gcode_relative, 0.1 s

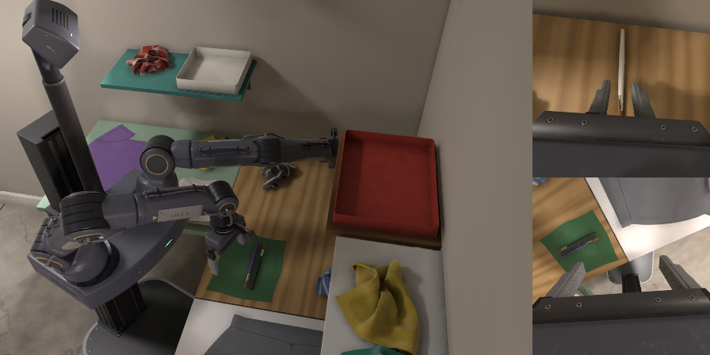R 444 41 1064, 0 0 -100, 0 -100 0, 110. L 402 788 809, -17 59 -79, 94 34 5, 31. Base. Camera 998 -572 2154, -41 59 -70, 84 55 -2

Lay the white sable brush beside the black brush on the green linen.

T2 G91 G1 X-0.1 Y1.4 Z-2.7
